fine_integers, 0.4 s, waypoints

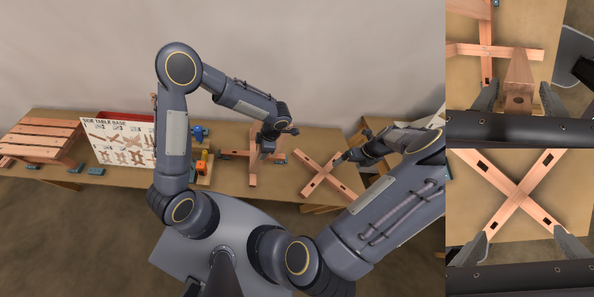R 533 -396 214, 0 0 -100, 32 -95 0, 100. L 405 -4 283, 0 0 -100, -96 -29 0, 60. Base. Camera 36 26 856, 47 20 -86, 40 -92 0
53263,-39604,21431,30983,5024,-52,10000,40521,-403,28322,-25252,18643,-33,5977,0,0,0

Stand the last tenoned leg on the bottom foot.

53260,-39597,21440,30975,5023,-55,10000,40609,680,34784,-25493,18322,-13,5977,2,10,-5
